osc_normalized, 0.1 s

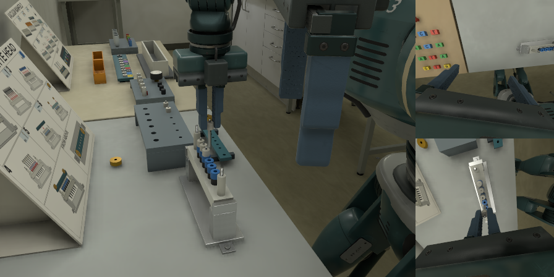R 365 36 187, 0 0 -100, -94 -34 0, 13. L 273 352 341, 0 0 -100, 0 -100 0, 110. Base. Camera 325 633 458, 7 -89 -46, -100 -7 0

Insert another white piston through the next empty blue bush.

[0.000, 0.004, -0.019, 0.000, 0.000, 0.000, 1.00, 0.000, 0.000, 0.000, 0.000, 0.000, 0.000, -1.00, 0.000, 0.000, 0.000]
